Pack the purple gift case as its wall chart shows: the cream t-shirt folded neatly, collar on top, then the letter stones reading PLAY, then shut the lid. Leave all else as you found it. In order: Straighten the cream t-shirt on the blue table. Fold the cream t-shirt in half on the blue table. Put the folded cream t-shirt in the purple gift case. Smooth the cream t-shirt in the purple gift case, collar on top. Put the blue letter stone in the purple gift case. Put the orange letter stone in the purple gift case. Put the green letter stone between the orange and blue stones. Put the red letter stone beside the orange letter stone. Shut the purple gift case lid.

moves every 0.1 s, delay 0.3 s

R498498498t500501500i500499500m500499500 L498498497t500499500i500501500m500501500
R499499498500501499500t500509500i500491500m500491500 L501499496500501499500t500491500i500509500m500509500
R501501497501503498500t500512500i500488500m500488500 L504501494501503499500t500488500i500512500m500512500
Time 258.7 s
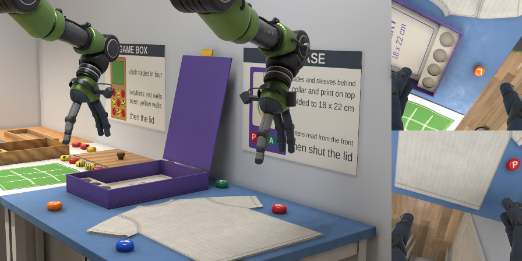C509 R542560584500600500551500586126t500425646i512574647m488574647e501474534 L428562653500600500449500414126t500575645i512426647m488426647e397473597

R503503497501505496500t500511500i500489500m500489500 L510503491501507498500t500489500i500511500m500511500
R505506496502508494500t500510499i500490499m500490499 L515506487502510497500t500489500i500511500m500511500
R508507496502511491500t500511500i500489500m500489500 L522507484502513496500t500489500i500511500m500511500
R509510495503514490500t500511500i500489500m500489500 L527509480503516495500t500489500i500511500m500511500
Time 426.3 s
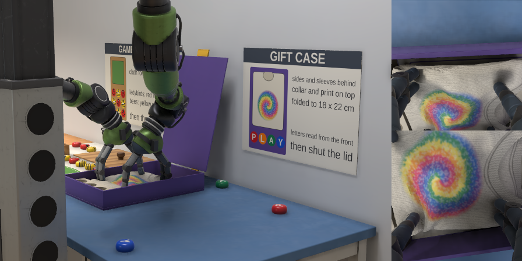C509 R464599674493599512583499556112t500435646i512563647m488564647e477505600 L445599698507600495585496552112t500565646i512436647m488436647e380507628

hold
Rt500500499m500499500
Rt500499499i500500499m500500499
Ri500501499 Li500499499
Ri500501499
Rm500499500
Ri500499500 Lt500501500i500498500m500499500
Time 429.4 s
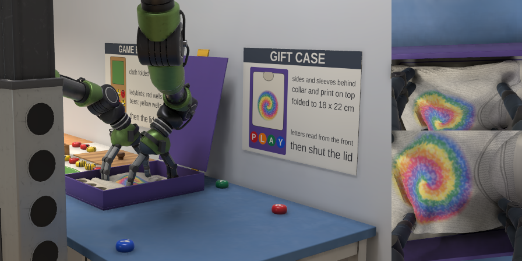C509 R468600677489599510583503556122t500429646i512569647m488569646e479502607 L448600701502600491585502552122t500570645i512431646m488431647e384508635

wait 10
R500499499499500501500 L500499499498500502500
R500498499498500503500 L501499500497500504500
R501498500497500504500 L501499500495500506500
R501498500497500505500 L501499500495500506500
R501498500496500505500 L501498500495500507500
R501498500496500505500 L501498500495500506500t500500501
L501498500497500505500
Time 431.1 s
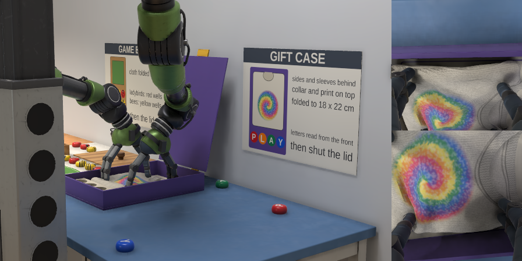C509 R468600677488599508582505556122t500429646i512569647m488569646e480501609 L448600701500599489585505552122t500570645i512431646m488431647e385509636

R501499500m500501500 L501499500
R502499500 L502499501
R503499501 L503500501
R504500502 L504500502t500501500
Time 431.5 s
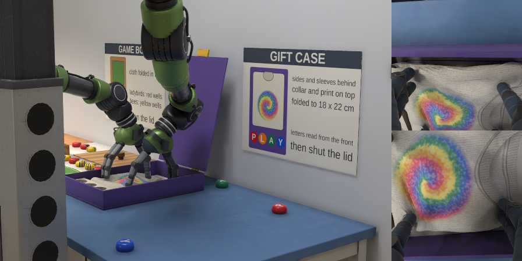C509 R468599677482598504582513556122t500429646i512569647m488569646e481499614 L449600701493598483585515551122t500570645i512431646m488431647e387509640

R504500502 L504501503
R505500503 L504500503
R505499503 L504500503
R504499503 L504500503t500501499
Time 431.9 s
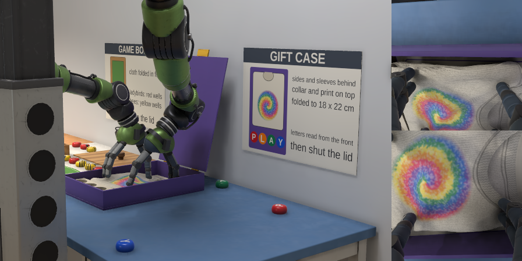C509 R469599678482598504582513556123t500429646i512569647m488570646e482498615 L450599702492598483584516551121t500569646i512431646m488431647e388509641

R504499502 L505500503
R504499502 L504500502
R504499502 L504499502
R503499502m500499500 L503499501
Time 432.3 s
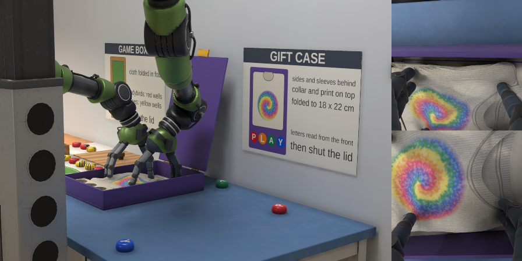C509 R471599679482598504582513556123t500429646i512569647m488570646e483497617 L451600703492598483584516551122t500570646i512431646m488431647e389509642

R502499501 L503499501t500499500
hold
hold
hold
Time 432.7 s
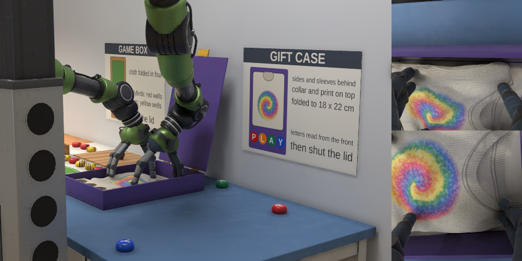C509 R472599680482598504582513556123t500429646i512569647m488569646e484496619 L452600704492598483584516551123t500571645i512431646m488431647e390509643

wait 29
R500497499t500505500i500494500m500494500 L500496499t500493500i500507500m500506500
R500493499t500511500i500488500m500488500 L500493499t500487500i500513500m500512500
R500491499t500511500m500488500 L499491499t500487500i500513500m500512500
R500491498t500511500i500489500m500488500 L499491499t500488500i500512500m500511500
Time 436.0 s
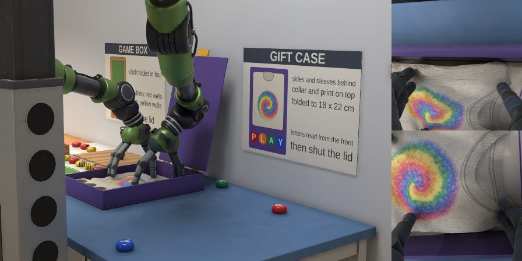C509 R472599680482598504582513556122t500429646i512569647m488568646e484495620 L453600705492598483584516551122t500570645i512431646m488431647e391509644

R500492498t500510500i500489500m500488500 L499492499t500488500i500513500m500511500
R500494499t500511500i500489500m500488500 Lt500487500i500513500m500512500
R499496499t500510500i500489500m500488500 Lt500488500i500512500m500511500
R499498498t500510500i500489500m500488500 L499498498t500488500i500512500m500512500
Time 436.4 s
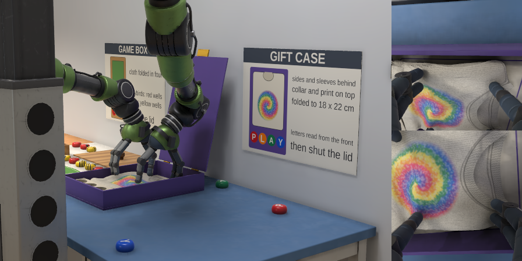C509 R472598680482598504582513556101t500440646i512558647m488557647e483497617 L453598705492598483584516551098t500558645i512443646m488442647e390509643

R498499498500500501500t500511500i500488500m500488500 L499499498t500489500i500511500m500512500
R498500497t500511500i500489500m500495500 L498499497t500495500i500505500m500511500
R497500497t500510500i500495500m500495500 L497500496t500496500i500505500m500505500
R497500496t500505500i500496500m500497500 L497500496t500499500i500501500m500501500
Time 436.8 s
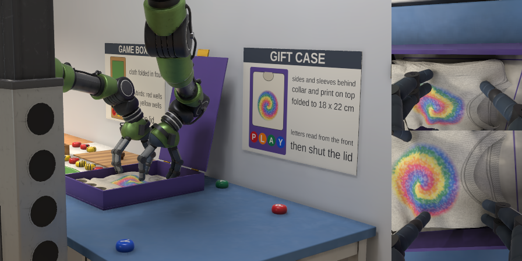C509 R472596680482598504582513556073t500453646i512544647m488542647e483498616 L453596705492598483584516551068t500542645i512459646m488456647e390509643

R496500496t500503499i500497500 L497501496t500492499i500506499m500504499
R496500495499500500500t500509498i500491499m500492499 L497501496t500499500i500502500m500502500
R496500495t500501500i500499500m500499500 L497501496t500495499i500504499m500505499
R497500496499500501500 L497501497t500502500i500499500m500500501
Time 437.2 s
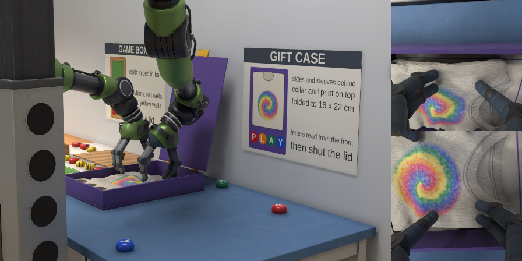C509 R472596680481598503582514556054t500464646i512535647m488535647e483498615 L452596704492598483584516551053t500536645i512465646m488465647e389509642

R497501497 L497501497m500499500
R498501497 L498502498i500498501
L498502498
R499501498 L499502498
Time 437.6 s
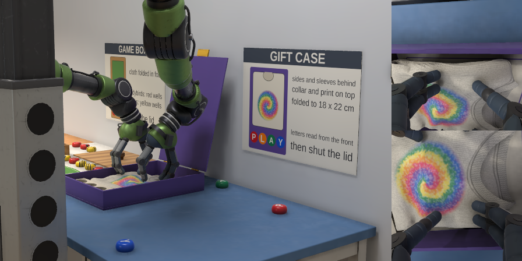C509 R470596679481598503582515556047t500468645i512531647m488532646e482498615 L451597703492598483584516551046t500532645i512469646m488469646e389509641

R499502498 L499502498
R499503499 L499503498
R499503499 L500503499
R499503499 L500503499
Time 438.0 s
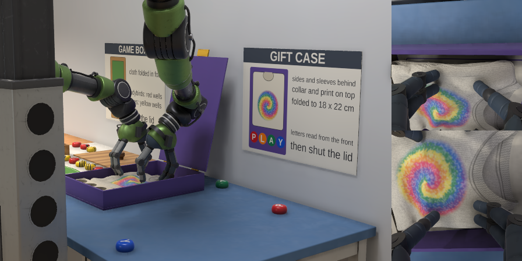C509 R470597678480598502582515556050t500466646i512533647m488533647e482498615 L450598703492598483584516551050t500534645i512467647m488467646e388509641

R500504499 L500504499
R500504499 L499504499
R500505499 L499505499
R500505498 L500505499t500501501
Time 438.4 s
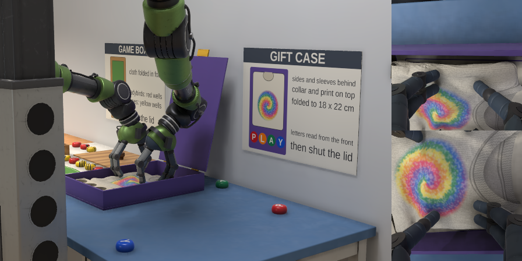C509 R470598678480598502582515556050t500466646i512533647m488533647e482498616 L450599702492598483584516551050t500534645i512467647m488467646e389509641

hold
hold
hold
hold
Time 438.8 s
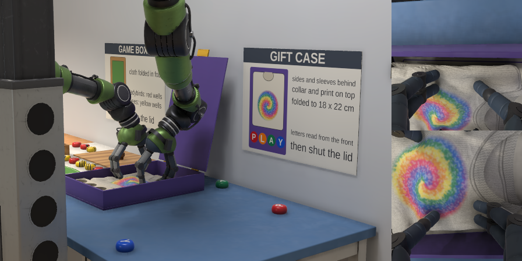C509 R470600678480598502582515556050t500466646i512533647m488533647e483497618 L450600702492598483584516551050t500534645i512467647m488467646e389509641

hold
R500500499 Lt500503500
R501500500 L500501499
R502500501 L501501500
R503500502 L503501502t500503501
R504500502 L504501502
R505500503m500502501 L505501503t500504501
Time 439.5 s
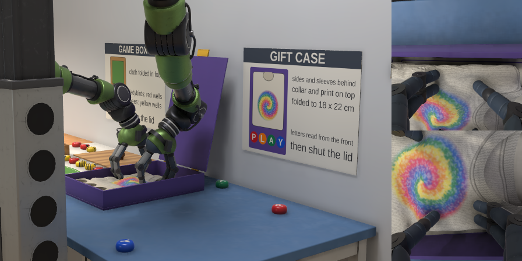C509 R470600678480598502582515556050t500466646i512533647m488533646e483497618 L450600703492598483584515551049t500533645i512467647m488467646e389509642

R505500503 L505501503
R505500504m500503501 L505501504t500506501
R505500503i500501500 L505501504
R505500503m500504500 L506501504t500507501
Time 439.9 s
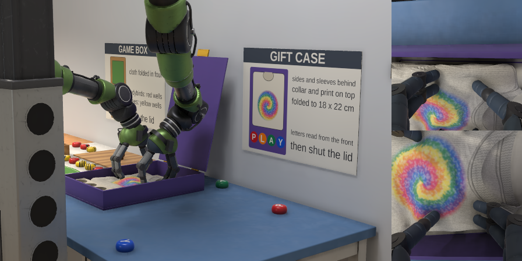C509 R471600679480598502582515556049t500466646i512532647m488531646e484495620 L451601703492598483584516551048t500532645i512467647m488467646e390509643

R505500503i500502499 L506501504
R505500503m500505501 L505501503t500508501
R504500502m500505501 L504501503
R503500502i500502500 Lt500509501
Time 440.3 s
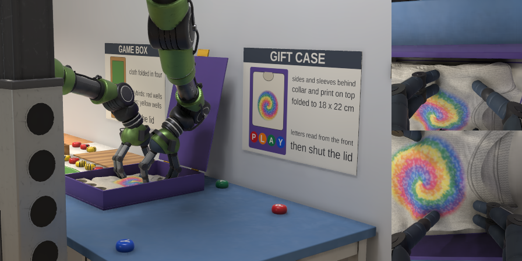C509 R472600680480598502582515556049t500466646i512532647m488531646e485493624 L453601704492598483584516551048t500532645i512467647m488467646e391509644

Rm500505501 L502501501t500509501
Ri500501501 Lt500509501
Lt500509501
Rm500506501
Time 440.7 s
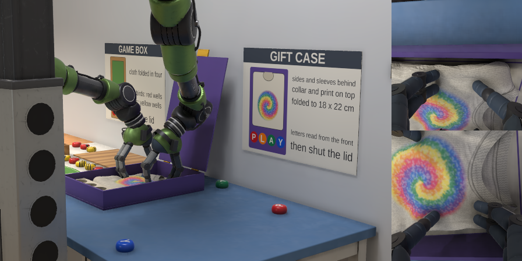C509 R474600681480598502582515556050t500466646i512533646m488532646e486490627 L454601706492598483584516551049t500532645i512467647m488467646e392509645

L501501500
hold
Ri500500501
hold
Rm500507501
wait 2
Ri500501500
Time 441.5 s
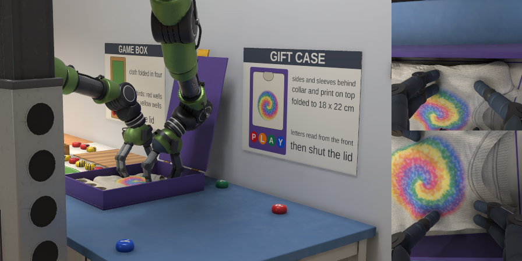C509 R474600682480598502582515556049t500466646i512533647m488532646e486490628 L454600706492598483584516551051t500534645i512467647m488467646e392509646

Lt500507501
Rm500507501
hold
hold
Ri500501500
Ri500501499
Lt500506501
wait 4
Rm500507501
hold
hold
Ri500500501 Lt500506501
hold
hold
R500498499 L500499499
R500495499 L500497499500501500500
R499492498501500500500 L500493499500502499500
R499489498501500499500 L500490499500503499500
R497486496 L499486498501504498500t500502500
R496483495501500499500m500497500 L497483497501504498500t500499499
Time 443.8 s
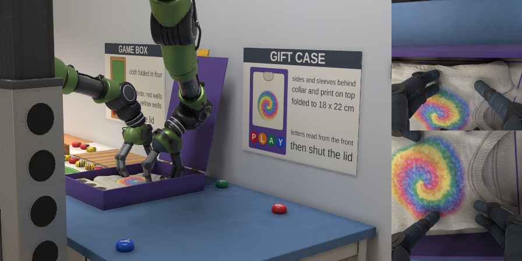C509 R474600682480598503582515556052t500466646i512533647m488536647e486491627 L454600706492598483585515551052t500536646i512467647m488467646e392509645

R494481494501500499500m500495499 L496482496501505497500t500496499
R494481493502500498500m500494499 L496481496501506497500t500495499
R493482493502499497500 L495483495501509497500
R493484491502498497500 L495484494501512497500
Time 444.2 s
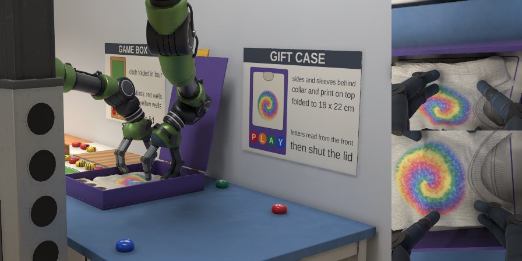C509 R473595681481598503582514556053t500466646i512533647m488538648e484496618 L454596706493599484587513547055t500539646i512467647m488467646e391509643

R494485486502497496500 L493485492502517497500
R495485480503497495500 L491486489502521497500
R496485471503497495500 L489487486502523496500
R497486465503496494500 L487487483502524496500
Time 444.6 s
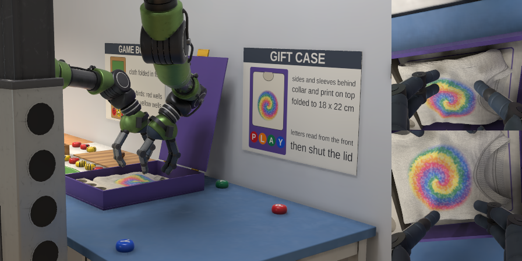C509 R471590679484599505582510557050t500466646i512533647m488533647e481501609 L453590704495599486592510538051t500534645i512467647m488467646e388509640

R498487458503496494500 L485487480502524496500
R499487455503496494500 L483487478502525496500
R500488451503496494500 L482488476502525497500
R500490449503496495500 L481489475502525497500
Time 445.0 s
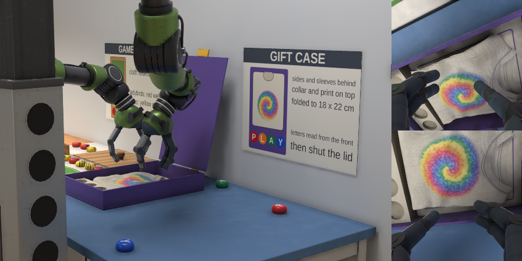C509 R470585671490599508580503560050t500466646i512533647m488533647e478506596 L449586700496599489599505514051t500534645i512467647m488467646e385509636

R500492448503496495500 L481490473502524497500
R499493448503496495500 L480491472502524496500
R499495449503496494500 L480492472502524496500
R498496451502496495500 L480493472502524497500
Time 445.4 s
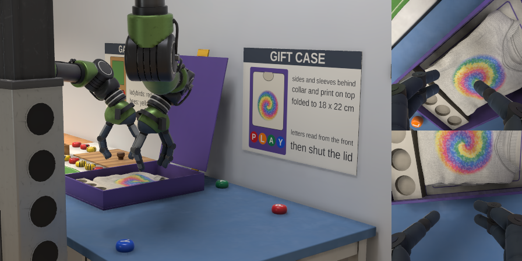C509 R470582657495599511577497563050t500466646i512533647m488533647e476509579 L444583694497600493600502490051t500534645i512467647m488467646e382507630

R497498452501496496500 L480495472502524497500
R497500453499496498500 L481496473502525497500
R496501452498497499500 L482498474501525498500
R496501451497497499500 L483499474501524498500
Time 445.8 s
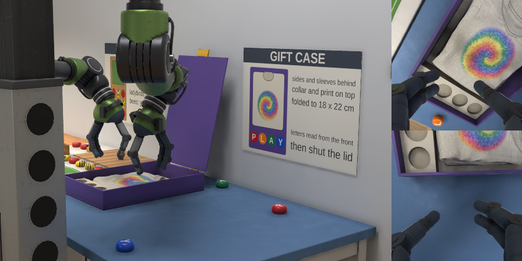C509 R470580640501599514574490567050t500466646i512533647m488533647e473508561 L437580684500600496592498461051t500534645i512467647m488467646e378506622

R496502449497497499500 L483501474500524499500
R495502448498496499500 L483502473500524500500
R495503447498496499500 L483502472501524501500
R494503447498496500500 L483503470501524501500
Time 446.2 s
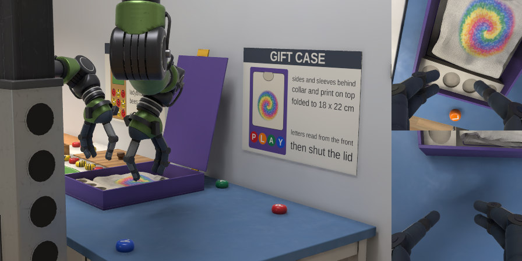C509 R469580624502599512571490570050t500466646i512533647m488533647e472506547 L432579676502600498578497438051t500534645i512467647m488467646e375504616

R494504448497497500500 L483503470501524500500
R494504449497497500500 L483505470500524500500
R495504450497496499500 L483505471500523500500
R495504452498496499500 L483506471500524501500
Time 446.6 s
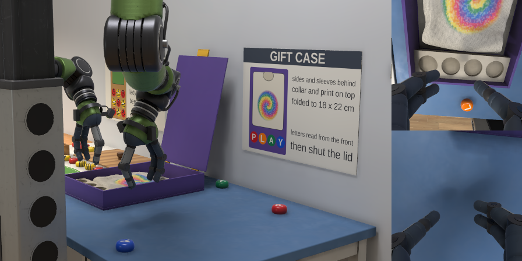C509 R468581610502599511568491572050t500466646i512533647m488533647e471501534 L427580668501600498562498422051t500534645i512467647m488467646e372501613

R495505455498496499500 L484506472501524500500
R495505457498497499500 L485507472501524500500
R496506461498497500500 L486507474501524500500
R496506464498497500500 L486508475501523501500
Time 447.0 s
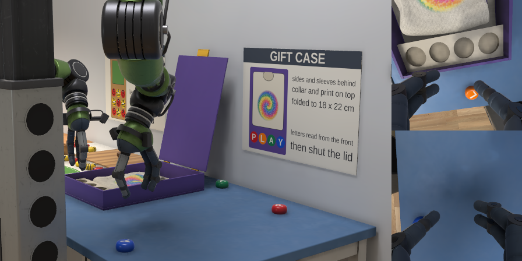C509 R466583592503600508565492576050t500466646i512533647m488533647e472495522 L421582658500600499536499407051t500534645i512467647m488467646e366499610

R497507468497497500500 L487508478500522501500
R497509471497497500500 L487510479500520500500
R498512475497497501500 L488512481500517500500
R498515477498497501500 L489515482500515500500
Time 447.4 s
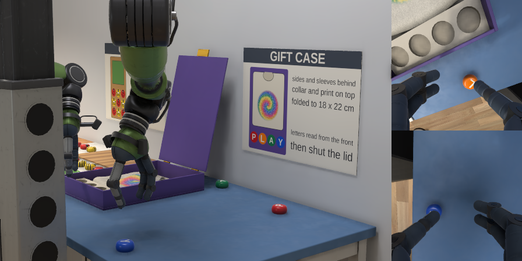C509 R465585579503600506562494578050t500466646i512533647m488533647e476489514 L416584649500600500511500401051t500534645i512467647m488467646e358497611

R498518480498497502500 L490517484500512500500
R498518482498497502500 L491519486500511500500
R498517485 L492518489500509500500
R498515489498498501500 L493516491500508500500
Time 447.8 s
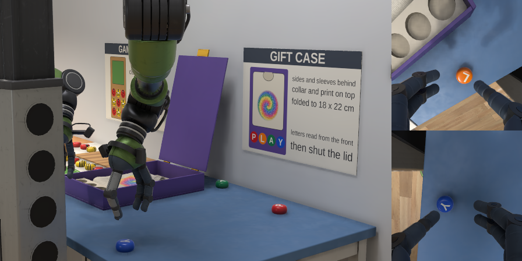C509 R464588571502600503560496580050t500466646i512533647m488533647e481486511 L413588643500600500491500400051t500534645i512467647m488467646e351495615

R499513492 L495513493499506500500
R499510495 L497510495499505500500
hold
hold
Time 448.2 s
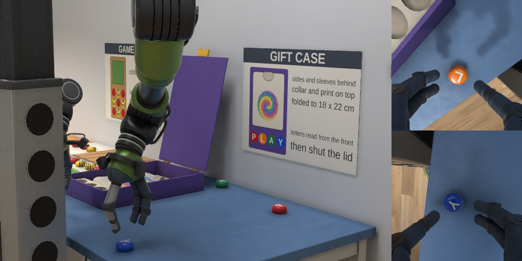C509 R463594566500600501558499582050t500466646i512533647m488533647e485486511 L410594639500600500481500402051t500534645i512467647m488467646e348495620

hold
R500500500
hold
hold
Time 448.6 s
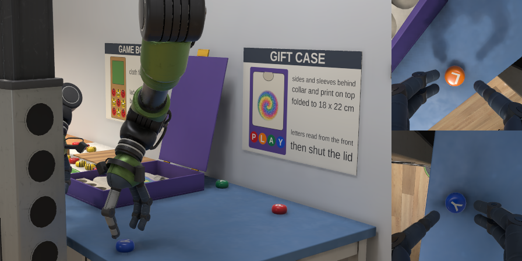C509 R463596565500600501557499582050t500466646i512533647m488533647e488487513 L410596638500600500478500402051t500534645i512467647m488467646e348495622

hold
hold
hold
R500500502 L500501501
hold
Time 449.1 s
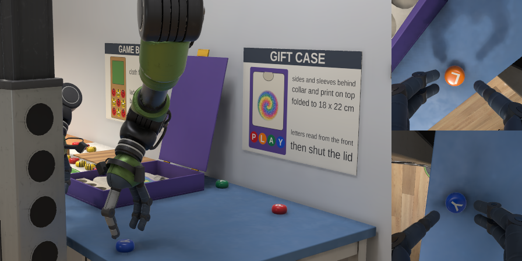C509 R463596564500600501557499582050t500466646i512533647m488533647e488487513 L409596638500600500478500402051t500534645i512467647m488467646e348496622

hold
L500500501
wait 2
R499502500 L500502501
R498504500 L499504501
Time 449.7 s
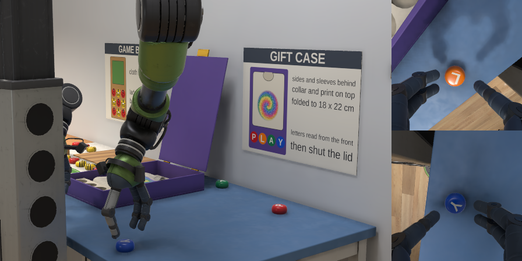C509 R463596565500600501557499582050t500466646i512533647m488533647e487487513 L409596638500600500478500402051t500534645i512467647m488467646e348496622

R497508500 L498508502
R497510500 L498510502
R498512501 L498512502
R498513501 L498513501
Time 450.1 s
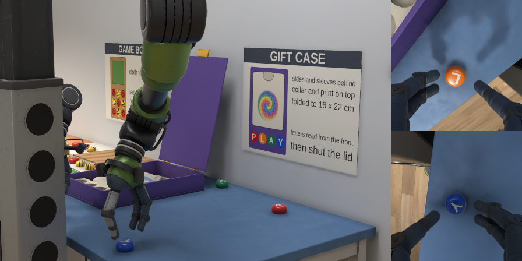C509 R463597565500600501557499582050t500466646i512533647m488533647e489487513 L409597638500600500478500402051t500534645i512467647m488467646e348496622

R499514501 L499514501
R499513501 L499514500
R499511500 L500512500
R500509500 L499509500
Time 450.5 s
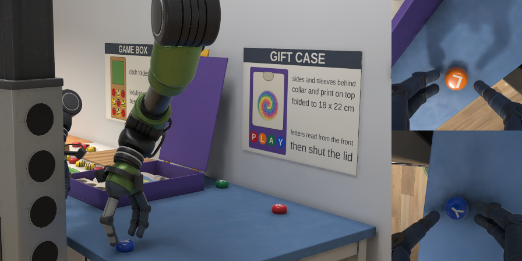C509 R462601565500600501557499582050t500466646i512533647m488533647e494489517 L409601639500600500478500402051t500534645i512467647m488467646e350497621

hold
hold
hold
hold
